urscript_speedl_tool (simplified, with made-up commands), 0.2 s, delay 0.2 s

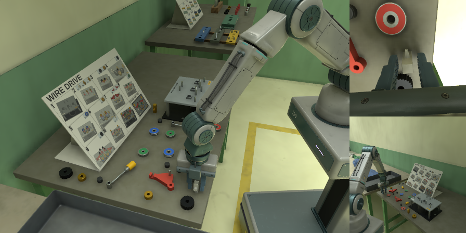R 58 649 541, 1 100 0, 97 -1 -24, 28. Base. Camera 677, -1 58 81, 100 1 0

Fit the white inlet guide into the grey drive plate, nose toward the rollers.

speedl(in_tool([-0.006, 0.001, 0.001, 0.00, 0.00, 0.00]), a=5)
rq_move(255)
set_base([0.000, 0.000, 0.00])
